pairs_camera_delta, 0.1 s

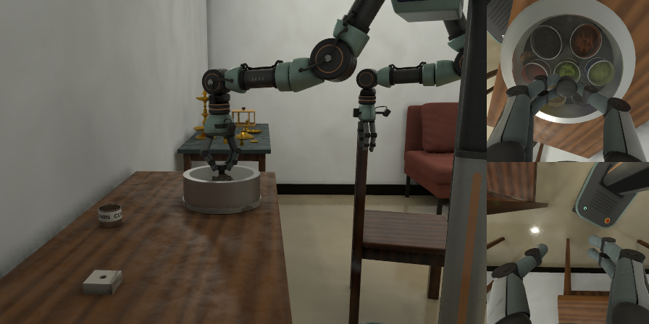R 435 -60 1527, 1 98 21, 3 21 -98, 61, tips 0 -40 145, 12 39 146, -12 39 147. L -64 9 1211, 2 97 22, -90 11 -42, 21, tips 0 20 144, 12 -19 146, -12 -18 146. Base. Camera 373, -1 -98 -21

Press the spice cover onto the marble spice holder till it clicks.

R: position x=+0 y=+1 z=+0 grip=+1 thumb thumb_x=+0 thumb_y=-1 thumb_z=+0 index index_x=+0 index_y=+1 index_z=+0 middle middle_x=+0 middle_y=+0 middle_z=+0 | L: position x=+0 y=-1 z=+0 rotation rx=+0.0 ry=+0.0 rz=+0.1 grip=+1 thumb thumb_x=+0 thumb_y=+2 thumb_z=+0 index index_x=+0 index_y=-2 index_z=+0 middle middle_x=+0 middle_y=-2 middle_z=+0 | base forward=+0 left=+0 turn_left=+0.0
